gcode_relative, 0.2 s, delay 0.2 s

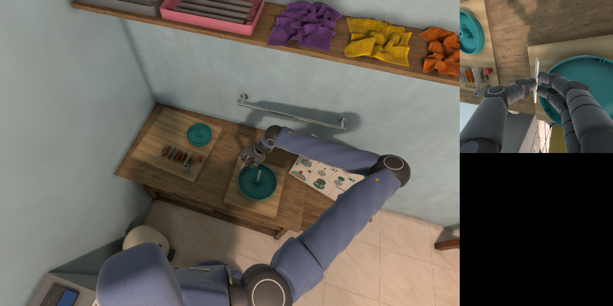R 695 -307 175, 19 25 -95, -53 -79 -31, 0, tips 0 -10 176, 15 10 177, -15 10 178. Base. Camera 109 -148 1371, 48 -5 -88, -11 -99 0

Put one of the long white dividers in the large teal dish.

G91 G1 X-22.9 Y-37.4 Z-0.2 A1.5 B-1.2 C-3.5 S0.0
